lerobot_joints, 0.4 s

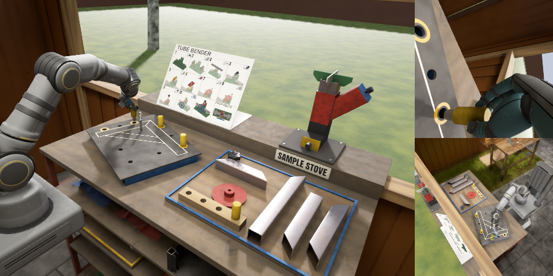R joints 4 35 18 81 36 36 -110, 609 178 105, 46 -3 -89, 8 100 1, 18, tips 12 25 105, 18 56 105, 3 55 105. Torso joints 458. Base. Camera -132 -738 604, 72 50 -48, 59 -80 4
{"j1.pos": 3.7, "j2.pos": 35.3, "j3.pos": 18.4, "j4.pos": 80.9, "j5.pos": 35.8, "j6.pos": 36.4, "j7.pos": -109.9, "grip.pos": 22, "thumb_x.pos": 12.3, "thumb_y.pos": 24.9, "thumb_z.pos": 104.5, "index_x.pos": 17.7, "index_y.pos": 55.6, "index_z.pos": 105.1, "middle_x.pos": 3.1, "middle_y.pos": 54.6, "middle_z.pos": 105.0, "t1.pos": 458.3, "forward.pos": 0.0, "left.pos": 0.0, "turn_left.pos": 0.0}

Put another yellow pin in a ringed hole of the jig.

{"j1.pos": 4.7, "j2.pos": 37.3, "j3.pos": 19.1, "j4.pos": 79.9, "j5.pos": 37.0, "j6.pos": 37.5, "j7.pos": -110.5, "grip.pos": 3, "thumb_x.pos": 13.7, "thumb_y.pos": 38.2, "thumb_z.pos": 100.8, "index_x.pos": 17.3, "index_y.pos": 46.6, "index_z.pos": 102.4, "middle_x.pos": 3.5, "middle_y.pos": 50.9, "middle_z.pos": 103.3, "t1.pos": 458.3, "forward.pos": 0.1, "left.pos": 0.2, "turn_left.pos": 0.0}
